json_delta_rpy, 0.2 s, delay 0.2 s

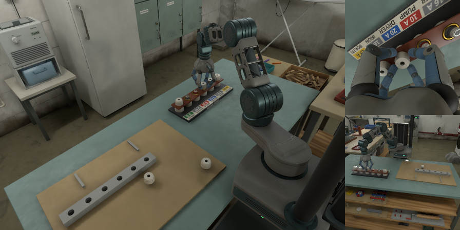R 623 -254 83, 0 0 -100, 97 24 0, 46, tips 0 -32 157, 32 0 157, 0 32 157, -32 0 157. Base. Camera -38 634 771, 56 -53 -64, -72 -69 -4

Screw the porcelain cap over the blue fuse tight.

{"arm": {"rotation": {"roll": 0.0, "pitch": 0.0, "yaw": 23.6}}}
